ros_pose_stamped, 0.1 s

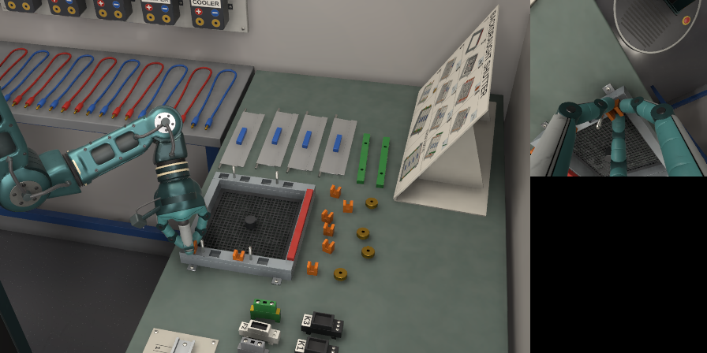R 353 47 49, 4 -4 -100, -18 98 -5, 12, tips 0 -15 152, 9 5 150, -14 8 152. Base. Camera 488 -888 1022, 2 75 -66, 100 -6 -4
pose: {position: {x: 0.3527, y: 0.0467, z: 0.0486}, orientation: {x: -0.092, y: 0.995, z: -0.023, w: 0.018}}
gripper: {position: 0.0117}
thumb: {thumb_x: 0.0000, thumb_y: -0.0153, thumb_z: 0.1517}
index: {index_x: 0.0094, index_y: 0.0054, index_z: 0.1505}
middle: {middle_x: -0.0141, middle_y: 0.0082, middle_z: 0.1520}
base: {forward: 0.0000, left: 0.0000, turn_left: 0.000}

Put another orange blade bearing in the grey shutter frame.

pose: {position: {x: 0.3524, y: 0.0469, z: 0.0468}, orientation: {x: -0.092, y: 0.995, z: -0.023, w: 0.016}}
gripper: {position: 0.0104}
thumb: {thumb_x: 0.0000, thumb_y: -0.0162, thumb_z: 0.1517}
index: {index_x: 0.0100, index_y: 0.0052, index_z: 0.1500}
middle: {middle_x: -0.0150, middle_y: 0.0081, middle_z: 0.1517}
base: {forward: 0.0002, left: 0.0000, turn_left: 0.000}
